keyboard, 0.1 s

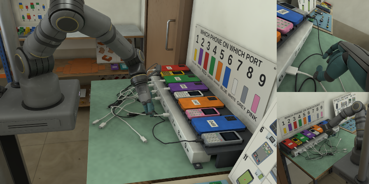R 61 450 691, 37 93 -3, -9 1 -100, 13, tips 14 21 91, 14 57 92, 5 37 62. Base. Camera 502, 1 46 89, 100 -1 0

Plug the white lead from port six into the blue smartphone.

> a5 s5 e4 x4 thumb 0 2 -1 index 0 -2 0
